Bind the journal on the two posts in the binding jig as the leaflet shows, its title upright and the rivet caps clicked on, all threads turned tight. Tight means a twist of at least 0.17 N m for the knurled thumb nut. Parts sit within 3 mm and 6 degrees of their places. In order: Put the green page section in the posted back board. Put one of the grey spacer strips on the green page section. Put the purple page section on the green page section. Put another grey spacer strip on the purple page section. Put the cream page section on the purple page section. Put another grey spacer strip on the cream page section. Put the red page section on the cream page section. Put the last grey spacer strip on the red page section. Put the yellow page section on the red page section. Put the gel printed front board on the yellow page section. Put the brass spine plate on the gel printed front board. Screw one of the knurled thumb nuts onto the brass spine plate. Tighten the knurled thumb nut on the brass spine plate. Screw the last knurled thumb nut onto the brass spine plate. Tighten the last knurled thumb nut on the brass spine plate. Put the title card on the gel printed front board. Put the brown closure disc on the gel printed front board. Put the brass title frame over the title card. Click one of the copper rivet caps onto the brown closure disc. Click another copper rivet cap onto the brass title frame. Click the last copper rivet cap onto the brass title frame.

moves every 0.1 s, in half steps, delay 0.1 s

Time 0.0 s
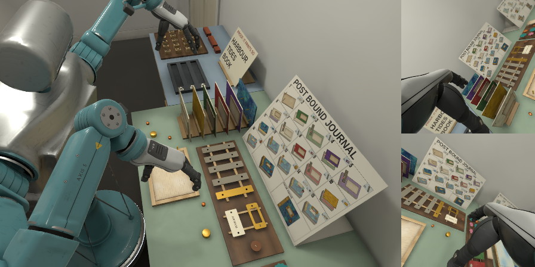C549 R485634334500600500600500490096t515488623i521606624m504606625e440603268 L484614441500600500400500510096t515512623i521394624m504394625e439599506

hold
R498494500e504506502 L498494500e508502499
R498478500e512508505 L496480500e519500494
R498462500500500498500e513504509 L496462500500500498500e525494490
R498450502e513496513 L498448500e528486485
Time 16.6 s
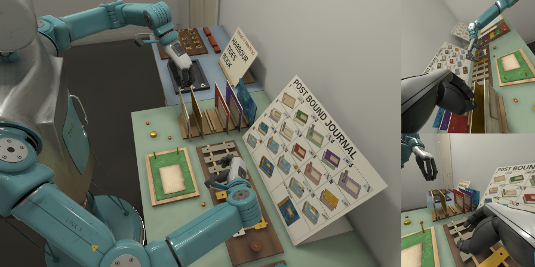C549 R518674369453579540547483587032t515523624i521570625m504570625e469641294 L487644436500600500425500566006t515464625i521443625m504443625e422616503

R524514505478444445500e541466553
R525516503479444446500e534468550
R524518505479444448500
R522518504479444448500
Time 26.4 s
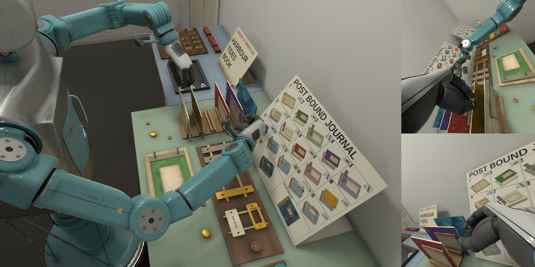C549 R542664414478541589596495526020t515529624i521564625m504564625e472648320 L487644436500600500425500566006t515464625i521443625m504443625e422616503

hold
R499500502
R499502506
R495510524499502502500
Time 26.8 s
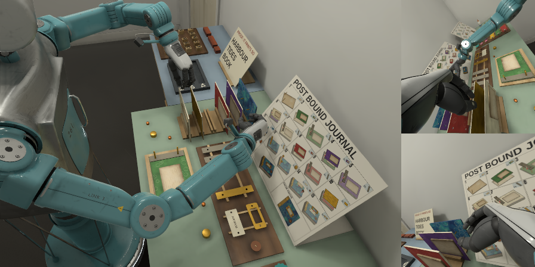C549 R542664414479540589597495525020t515529624i521564625m504564625e472648320 L487644436500600500425500566006t515464625i521443625m504443625e422616503

R489516546498502504500
R487518549
R489518541497500501500
R492518536
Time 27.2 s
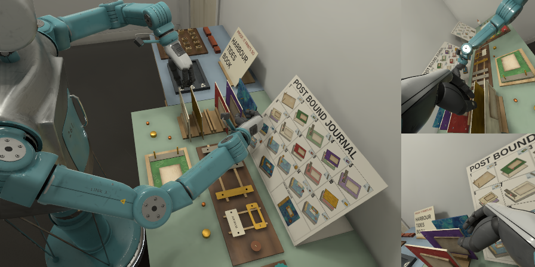C549 R540668423479541589597498524020t515529624i521564625m504564625e472648327 L487644436500600500425500566006t515464625i521443625m504443625e422616503

R493516534e500496527
R496510522
R498502508
hold
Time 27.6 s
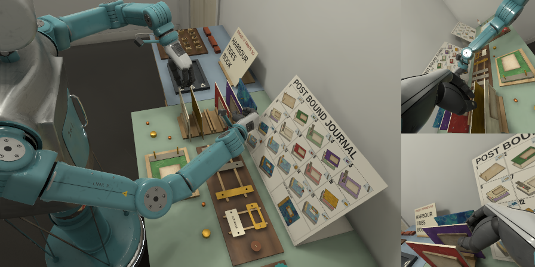C549 R539669428479541589597497524020t515529624i521564625m504564625e472648331 L487644436500600500425500566006t515464625i521443625m504443625e422616503

Rt500503500i500498500m500498500
Rt500505500i500496500m500495500
Rt500505500i500496500
Rt500505500i500495500m500495500
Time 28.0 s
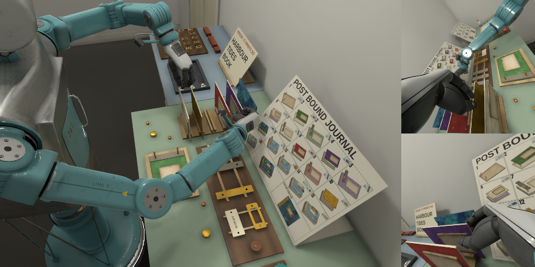C549 R539670428479541589597498524013t515533625i521561625m504561625e472648331 L487644436500600500425500566006t515464625i521443625m504443625e422616503

Rt500505500i500495500m500495500
Rt500505500i500495500m500495500
Rt500505500i500495500m500495500
Ri500495500m500499500
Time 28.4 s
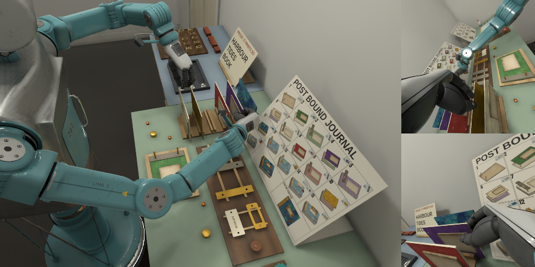C549 R539670428479541589597498524004t515537625i521556626m504556626e472648331 L487644436500600500425500566006t515464625i521443625m504443625e422616503

Rt500502500i500499500
Rt501516494i499491496m501495497
Rt503530486i498482491m501489495
Rt505539478i498476487m501486493
Rt505536479i499476487
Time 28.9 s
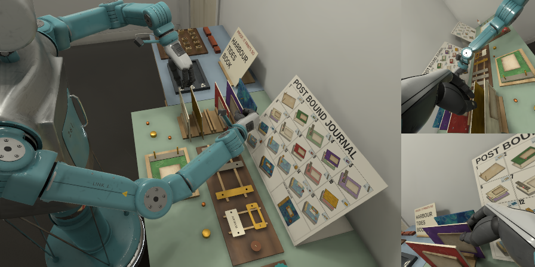C549 R539669428479541589597497524000t515540624i518555625m505555625e472648331 L487644436500600500425500566006t515464625i521443625m504443625e422616503

Rt506537479i501475487m500486493
hold
R500500500t505536479
hold
